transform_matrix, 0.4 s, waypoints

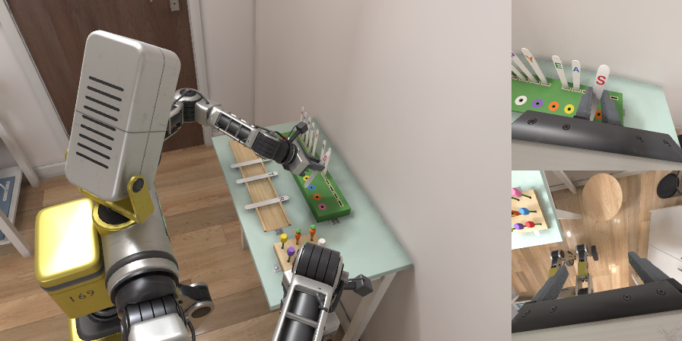R 298 -286 261, 0 0 -100, 0 -100 0, 110. L 586 164 150, 81 -6 -58, -7 -100 0, 17. Base. Camera 114 -502 947, 26 64 -72, 93 -37 1
right matrix: 1.000 -0.001 0.000 0.298 -0.001 -1.000 0.001 -0.286 0.000 -0.001 -1.000 0.261; gripper: 0.110
left matrix: 0.583 -0.074 0.809 0.586 -0.040 -0.997 -0.062 0.164 0.811 0.004 -0.585 0.150; gripper: 0.017
base: 0.000 0.000 0.000

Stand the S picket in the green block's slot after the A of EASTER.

right matrix: 1.000 -0.001 0.001 0.298 -0.001 -1.000 0.000 -0.286 0.001 0.000 -1.000 0.261
left matrix: 0.261 -0.075 0.963 0.631 -0.012 -0.997 -0.074 0.172 0.965 0.008 -0.261 0.146; gripper: 0.000
